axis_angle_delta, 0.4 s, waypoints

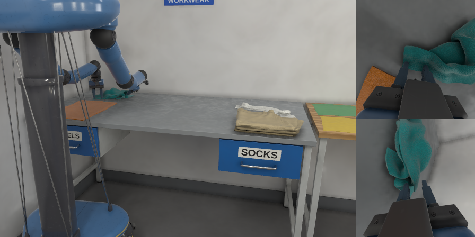R 783 -114 831, 56 60 -58, 39 42 82, 34. L 696 73 802, 21 5 -98, 25 -97 1, 37. Base. Camera -1406 -751 1319, 95 12 -30, 13 -99 0

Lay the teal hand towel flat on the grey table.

right position: 0.1 0.0 0.1; rotation: -0.10 -0.42 -0.90 0.1; gripper: 1.6
left position: -0.1 0.0 0.0; gripper: 3.2
base: 0.0 0.0 0.0
